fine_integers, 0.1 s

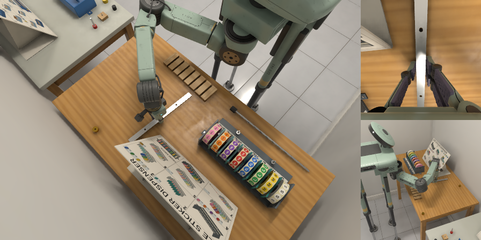R 617 -67 20, 0 0 -100, -10 -100 0, 21. Base. Camera 768 251 904, -22 -26 -94, -70 72 -3
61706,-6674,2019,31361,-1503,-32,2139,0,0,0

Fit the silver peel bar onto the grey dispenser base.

61706,-6674,3169,31368,-1510,-14,0,-6,7,0
